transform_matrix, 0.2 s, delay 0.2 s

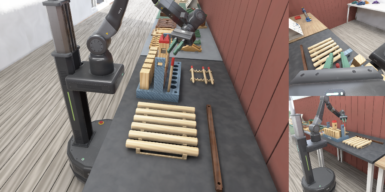R 481 -161 1096, -45 -73 -52, -86 52 1, 23. Base. Camera 487 -1086 1454, -12 82 -56, 99 15 1
matrix: -0.259 -0.857 -0.446 0.481 -0.448 0.516 -0.730 -0.161 0.856 0.010 -0.517 1.096; gripper: 0.023
base: 0.000 0.000 0.000

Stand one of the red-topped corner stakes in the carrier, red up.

matrix: -0.304 -0.857 -0.416 0.481 -0.526 0.515 -0.677 -0.159 0.794 0.013 -0.607 1.097; gripper: 0.026
